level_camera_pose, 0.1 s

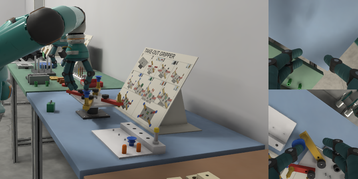R -181 221 1175, 9 100 -3, -87 10 49, 38, tips 0 -28 145, 12 26 147, -12 27 147. L -354 212 1671, 0 100 0, -57 0 -82, 41, tips 0 30 145, 12 -29 146, -12 -29 146. Base. Camera 1217, 1 19 98, 100 -5 0
R455555544509600497413510549038t500500500i500500500m500500500 L411553668500600500443500418041t500500500i500500500m500500500 B500500500

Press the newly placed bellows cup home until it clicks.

R455558543508600496413509549038t500500501 L412553668500600500443500418041m500501500
